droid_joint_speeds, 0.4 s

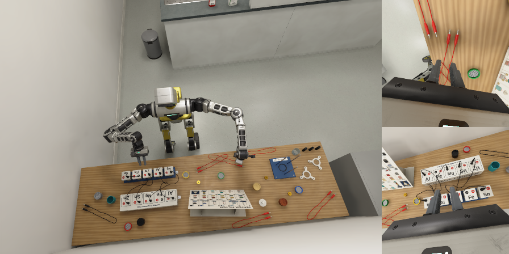R joints 94 53 -58 119 73 -101 58, 470 -220 1119, 64 0 -77, 0 -100 0, 23. L joints 116 60 -124 71 -75 93 -108, 456 467 939, -16 3 -99, 90 -40 -15, 23. Torso joints 359. Base. Camera 859 144 2467, -42 -1 -91, 10 99 -5

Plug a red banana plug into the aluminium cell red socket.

[0.00, 0.00, 0.00, 0.00, 0.00, 0.00, 0.00, 0.79, -0.41, 0.25, 0.12, -0.80, 0.54, 0.08, -0.44, 0.79, 0.000, 0.000, 0.000, 0.000]
